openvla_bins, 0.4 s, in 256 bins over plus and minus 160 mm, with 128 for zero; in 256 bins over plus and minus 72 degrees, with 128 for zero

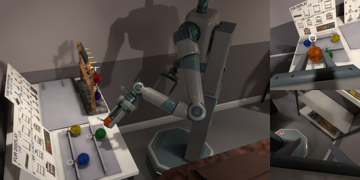R 223 9 2001, -50 86 11, -76 -49 43, 128. L -148 186 1352, -67 74 -7, -46 -34 82, 55. Base. Camera 1828, 5 -84 -54

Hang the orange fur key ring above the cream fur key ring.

128 128 128 128 128 128 255 118 73 180 108 115 150 90 128 128 128
